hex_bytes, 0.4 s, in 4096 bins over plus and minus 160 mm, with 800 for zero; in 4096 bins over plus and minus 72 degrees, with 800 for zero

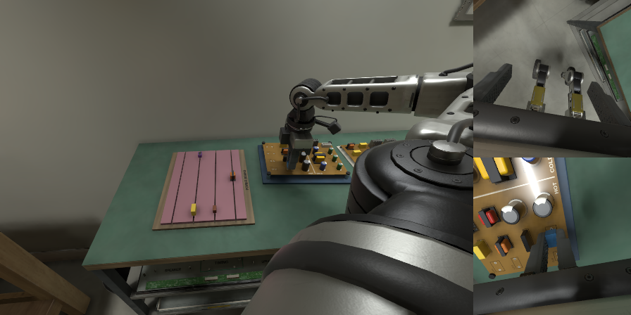R 161 399 458, 0 100 0, 0 0 -100, 14. L -339 253 51, 0 100 0, 64 0 77, 110. Base. Head -50 40. Camera 1275, 0 64 77, 100 0 0

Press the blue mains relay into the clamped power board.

8047F682C7FC800807FFF800800800800800800000800800800800800
